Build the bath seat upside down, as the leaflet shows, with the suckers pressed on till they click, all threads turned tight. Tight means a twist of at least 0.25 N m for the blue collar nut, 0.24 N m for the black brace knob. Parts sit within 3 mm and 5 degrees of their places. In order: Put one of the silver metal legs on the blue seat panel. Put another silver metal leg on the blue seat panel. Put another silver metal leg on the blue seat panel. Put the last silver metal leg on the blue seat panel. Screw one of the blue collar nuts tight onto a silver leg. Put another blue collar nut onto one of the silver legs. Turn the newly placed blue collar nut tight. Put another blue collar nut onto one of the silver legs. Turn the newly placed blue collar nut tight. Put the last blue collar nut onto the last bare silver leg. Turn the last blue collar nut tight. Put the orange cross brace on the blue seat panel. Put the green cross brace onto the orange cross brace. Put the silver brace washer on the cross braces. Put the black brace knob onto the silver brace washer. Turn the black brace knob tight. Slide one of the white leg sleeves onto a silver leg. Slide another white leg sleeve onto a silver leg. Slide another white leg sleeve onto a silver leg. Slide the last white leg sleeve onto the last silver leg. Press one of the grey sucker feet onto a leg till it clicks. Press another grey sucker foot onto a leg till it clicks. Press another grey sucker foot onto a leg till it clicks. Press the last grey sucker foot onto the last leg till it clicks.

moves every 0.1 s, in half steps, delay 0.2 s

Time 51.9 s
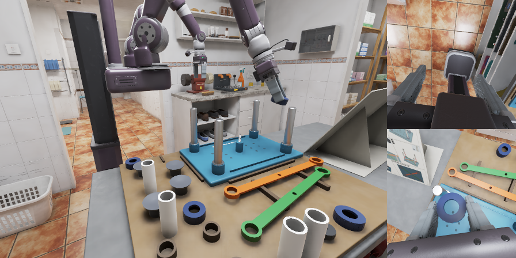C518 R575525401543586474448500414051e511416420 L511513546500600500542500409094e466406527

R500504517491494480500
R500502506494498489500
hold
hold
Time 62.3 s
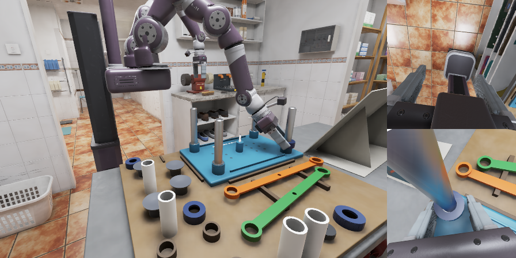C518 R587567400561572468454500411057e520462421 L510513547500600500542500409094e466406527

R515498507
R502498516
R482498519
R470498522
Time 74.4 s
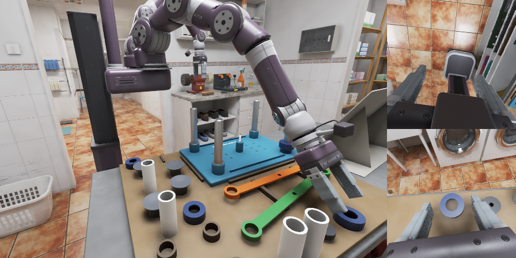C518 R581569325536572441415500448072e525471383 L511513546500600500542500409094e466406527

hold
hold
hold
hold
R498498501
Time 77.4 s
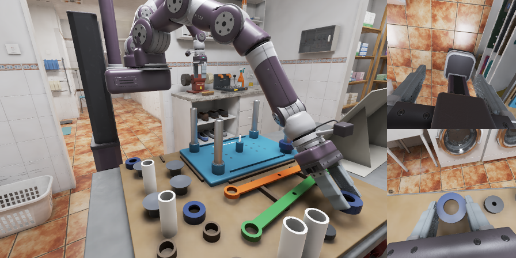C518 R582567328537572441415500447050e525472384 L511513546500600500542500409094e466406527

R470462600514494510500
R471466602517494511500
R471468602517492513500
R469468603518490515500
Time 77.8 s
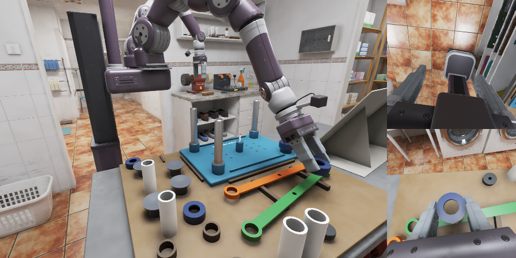C518 R577557348535578448417500444050e524454394 L511513546500600500542500409094e466406527

R468468605521488516500
R468468605523488517500
R469468603524486519500
R469468603522484520500
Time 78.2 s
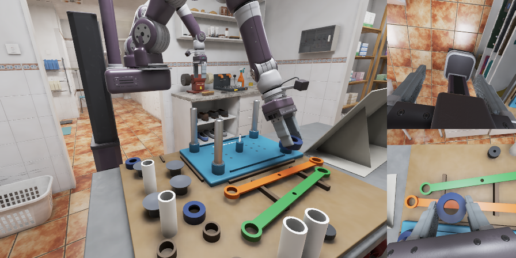C518 R571551371530587462422499437050e523440403 L511513546500600500542500409094e466406527

R469468603519484518500
R470468600516484515500
R469470596513482512500
R470470594510480509500
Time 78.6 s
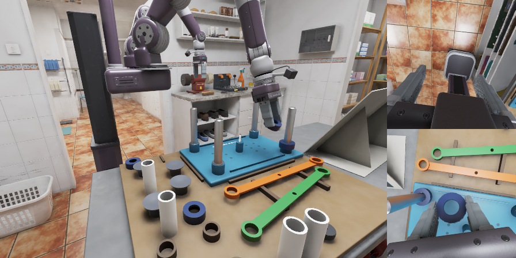C518 R566543392522595477430499429050e525426410 L511513546500600500542500409094e466406527

R471470591506480504500
R473470590499478498500
R476470585495478491500
R479470582490478484500
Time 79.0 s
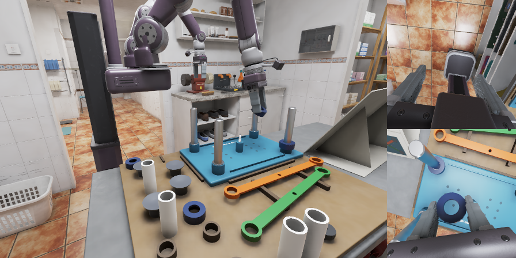C518 R561536412520597485440499420050e522417420 L511513546500600500542500409094e466406527

R482470579485478476500
R485468576483478466500e423502553 Le501500502
R487468571483478459500
R491470565483478459500
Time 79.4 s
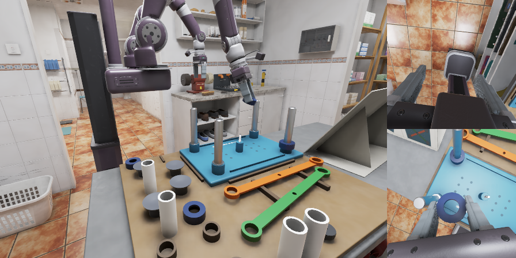C518 R558531428534592481453499412050e510413433 L510513546500600500542500409094e466406527

R495474551488482466500
R498482535493488475500
R499490515
R499496503499498496500
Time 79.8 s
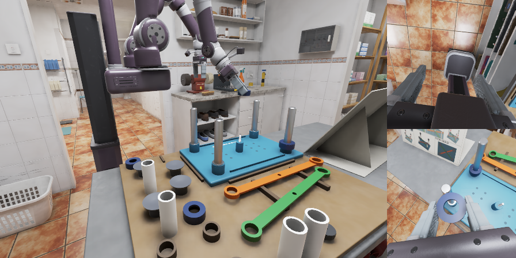C518 R556524443563574478468499405050e497416442 L510513546500600500542500409094e466406527

hold
hold
hold
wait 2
R499500496
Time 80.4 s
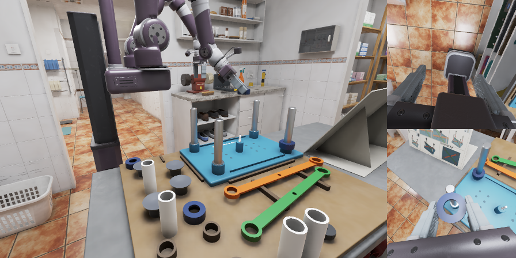C518 R556523444566572478469499405050e496417443 L510513546500600500542500409094e466406527

hold
hold
hold
R517504494
R540512488
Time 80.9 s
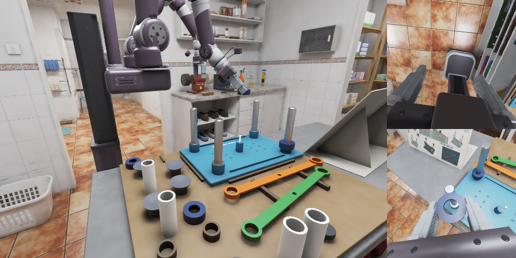C518 R556523444566572478469499405050e496417443 L510513546500600500542500409094e466406527

R556516484503500501500
R558518485
R540520488
R517520494
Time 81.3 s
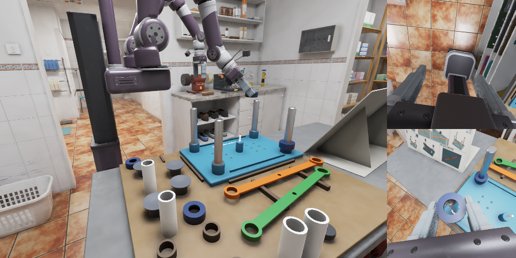C518 R566527441565573478469500405050e501420442 L510513546500600500542500409094e466406527

R502522499
R497524499
R497524499
R497522499
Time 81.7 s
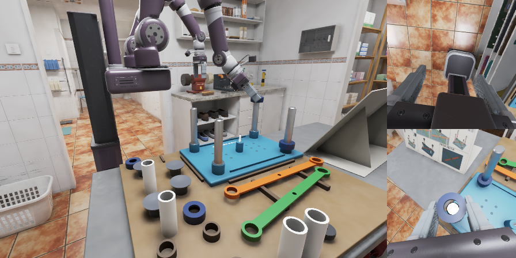C518 R570532440565572479469500405050e506425442 L510513546500600500542500409094e466406527

R498512501
hold
R497498499
hold
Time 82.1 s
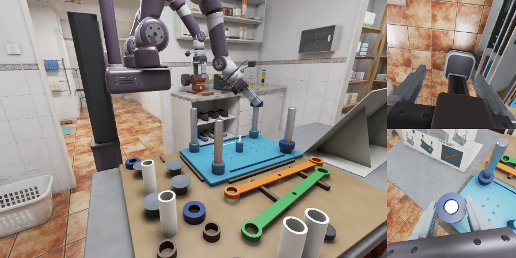C518 R570536440566572479469500405050e508429443 L511513546500600500542500409094e466406527

R497502499
R498520501
R498542501
R500562500
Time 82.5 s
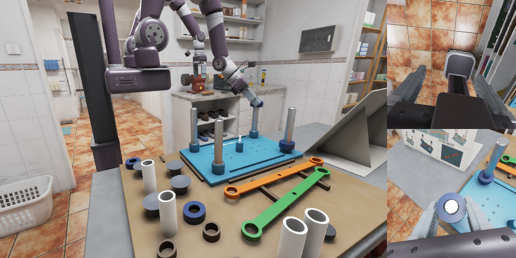C518 R570537440566572479469500405050e508429443 L510513546500600500542500409094e466406527

R500574500
R497580499
R497578499
R497564499
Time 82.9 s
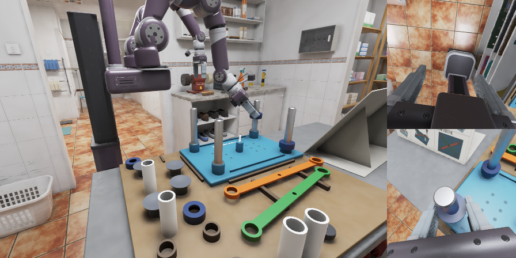C518 R570551440565573478469500405050e513440445 L511513546500600500542500409094e466406527

R498546501
R497528499
R497512499500502500500
R500502500500514500500
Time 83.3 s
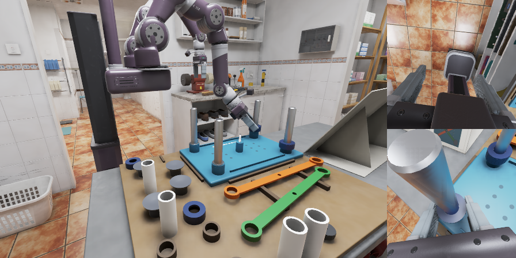C518 R570565440566572478469500405050e517454447 L510513546500600500542500409094e466406527

R500500500500528500500
R500500500500536500500
R500500500500534500500
R498500501500520500500
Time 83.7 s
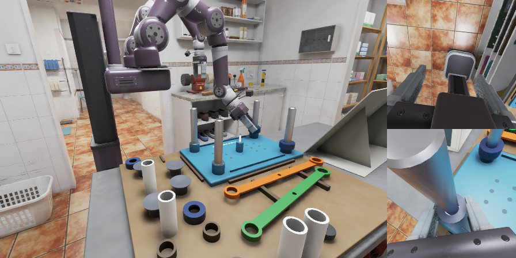C518 R570565440562572469455500411050e518456450 L510513546500600500542500409094e466406527

hold
hold
hold
R498498501
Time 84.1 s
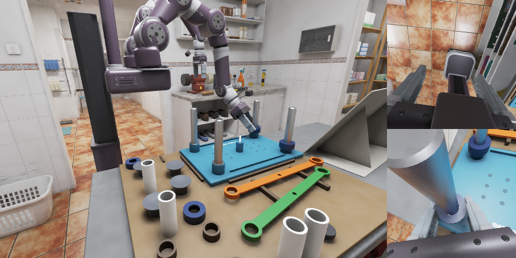C518 R569565439557572461444500417050e519456454 L510513546500600500542500409094e466406527

hold
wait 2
R497498499
hold
hold
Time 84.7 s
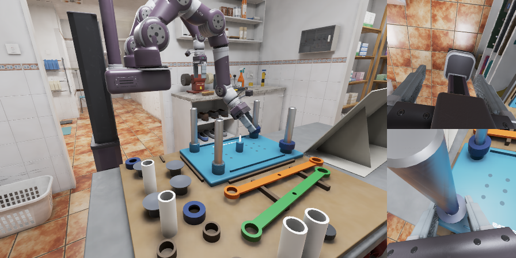C518 R569565439557572461444500417050e519456454 L510513546500600500542500409094e466406527

hold
R498498501500500500510
R498498501500500500506
hold
R494502496500498500500
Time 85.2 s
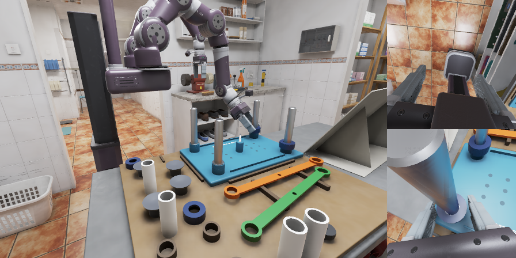C518 R569565440557572461444500417060e519456454 L510513546500600500542500409094e466406527

R489508493500494500500
R497506491500492500500
R510504486500492500500
R518502481500492500500
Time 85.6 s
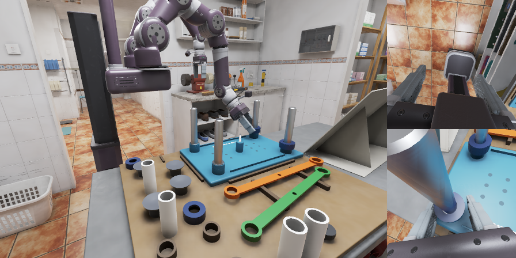C518 R569566439558572463447500415056e519457453 L510513546500600500542500409094e466406527

R518500481500492500500
R516500492500494500500
R513500506500494500500
R501500515500492500500
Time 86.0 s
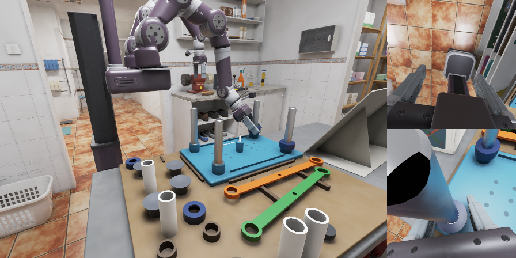C518 R573567437561572467452501412057e520457449 L510513547500600500542500409094e466406527

R483498519499492498500
R471498521499492498500
R465498521500492500500
R470498511500492500500
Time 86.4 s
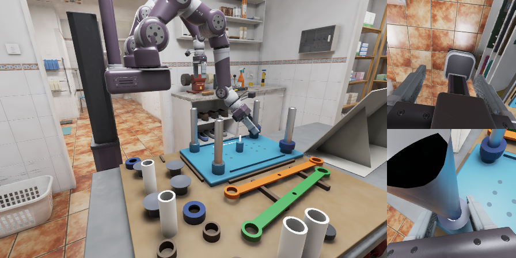C518 R571567440563572470457500410057e519457450 L511513546500600500542500409094e466406527

R482498492500490500500
R498498482500490500500
R518498481500492500500
R530500483500494500500
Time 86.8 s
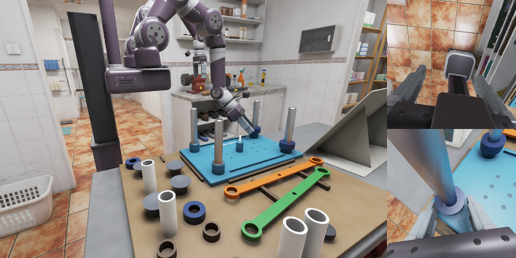C518 R567567440565572474463500407056e517457450 L510513546500600500542500409094e466406527

R534500483500494500500
R527498492500494500500
R515498507
R497498516
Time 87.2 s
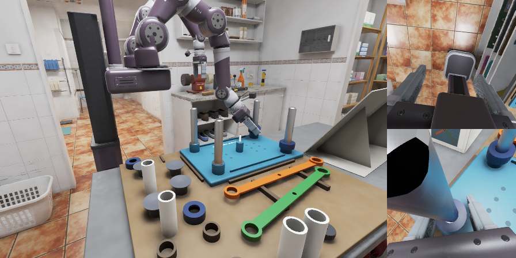C518 R573567438566572478469500405057e519457445 L510513546500600500542500409094e466406527

R479498518
R470498517
R466498517
R470498506
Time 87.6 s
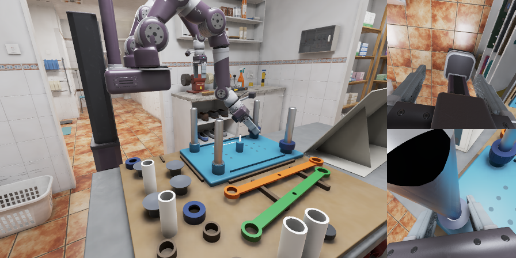C518 R571567440566572479469500405057e519457447 L511513546500600500542500409094e466406527

R480498490
R498498482
R519498482
R530498483
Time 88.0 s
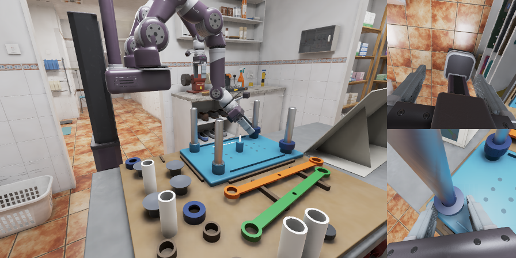C518 R566567440566572479470500405057e516457448 L510513546500600500542500409094e466406527

R534498481
R526498490
R513498508
R497498516
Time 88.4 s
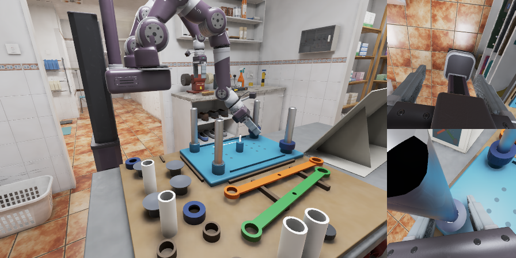C518 R573567438566572479470500405057e519457445 L510513547500600500542500409094e466406527

R478498516
R470498517
R466498517
R470498506
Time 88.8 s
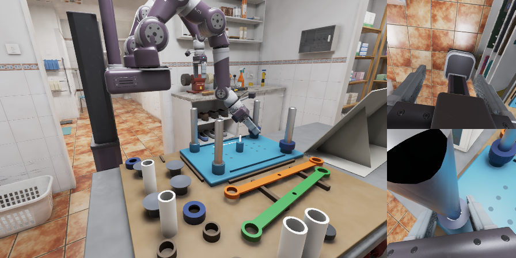C518 R571567440566572479469500405057e519457447 L511513546500600500542500409094e466406527

R480498490
R500500481
R519500482
R530500483
